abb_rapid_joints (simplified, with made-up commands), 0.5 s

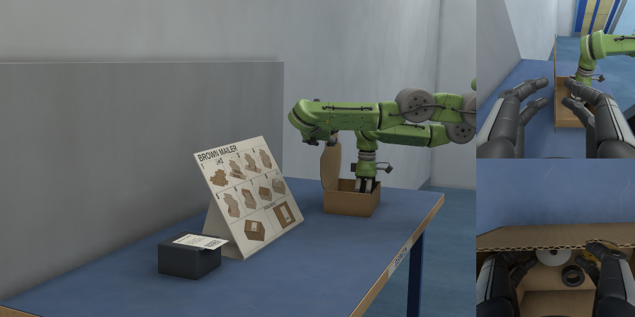R joints -23 -7 57 46 39 -117 -29, 485 -25 857, 1 0 -100, -2 100 0, 59, tips 18 -37 147, 18 38 146, -18 40 147, -18 -40 146. L joints 20 24 59 8 119 -138 46, 596 151 1097, 2 -93 -37, -100 -2 0, 23, tips 18 20 147, 18 -19 146, -18 -19 146, -18 20 147. Torso joints 777. Base. Camera 135 1998 1350, 37 -91 -17, -93 -38 0
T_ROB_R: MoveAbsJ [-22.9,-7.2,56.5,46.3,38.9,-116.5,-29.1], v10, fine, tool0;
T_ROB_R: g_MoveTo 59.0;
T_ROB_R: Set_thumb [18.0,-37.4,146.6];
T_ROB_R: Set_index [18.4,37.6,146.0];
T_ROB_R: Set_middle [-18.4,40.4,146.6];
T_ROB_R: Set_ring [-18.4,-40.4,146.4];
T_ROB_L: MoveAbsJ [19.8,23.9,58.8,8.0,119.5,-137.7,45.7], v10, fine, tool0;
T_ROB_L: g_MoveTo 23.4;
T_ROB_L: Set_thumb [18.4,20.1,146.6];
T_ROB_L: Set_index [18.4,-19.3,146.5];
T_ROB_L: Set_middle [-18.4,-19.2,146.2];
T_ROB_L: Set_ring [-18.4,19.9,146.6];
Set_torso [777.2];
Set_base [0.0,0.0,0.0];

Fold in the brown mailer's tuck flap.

T_ROB_R: MoveAbsJ [-23.0,-7.4,56.7,44.2,37.8,-114.6,-30.1], v20, fine, tool0;
T_ROB_R: g_MoveTo 30.1;
T_ROB_R: Set_thumb [18.1,-28.2,146.1];
T_ROB_R: Set_index [18.4,26.6,146.1];
T_ROB_R: Set_middle [-18.4,29.9,146.2];
T_ROB_R: Set_ring [-18.4,-27.3,146.1];
T_ROB_L: MoveAbsJ [12.3,16.2,61.7,17.3,114.7,-128.6,46.6], v150, fine, tool0;
T_ROB_L: g_MoveTo 23.7;
T_ROB_L: Set_thumb [18.4,20.1,146.4];
T_ROB_L: Set_index [18.4,-19.6,146.5];
T_ROB_L: Set_middle [-18.4,-20.0,146.3];
T_ROB_L: Set_ring [-18.4,20.1,146.3];
Set_torso [774.3];
